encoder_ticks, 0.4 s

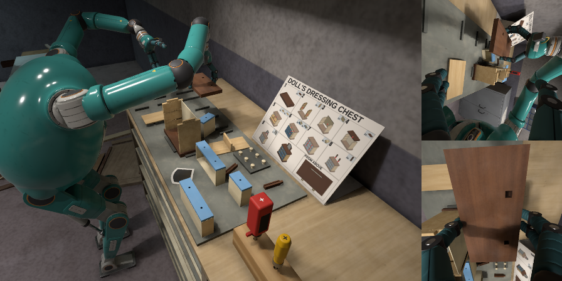R joints 124 41 -67 68 96 -105 57, 584 -56 196, 0 0 -100, 100 0 0, 94, tips 0 -58 146, 12 54 147, -12 54 147. L joints -43 118 78 115 -26 37 -57, 469 138 252, 25 -84 -48, 11 -47 88, 126, tips 0 84 140, 12 -83 141, -12 -83 142. Torso joints 379. Base. Camera 131 -1042 689, 36 71 -60, 89 -45 0
3455,2513,1290,2827,3143,858,2691,94,0,-58,146,12,54,147,-12,54,147,1557,3395,2934,3357,1755,2468,1403,126,0,84,140,12,-83,141,-12,-83,142,379,0,0,2048

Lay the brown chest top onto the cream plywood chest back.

3455,2761,1274,3187,3275,888,2821,79,0,-33,146,12,34,147,-12,34,147,1549,3395,2940,3357,1753,2467,1404,126,0,84,141,12,-83,142,-12,-83,142,380,0,0,2048
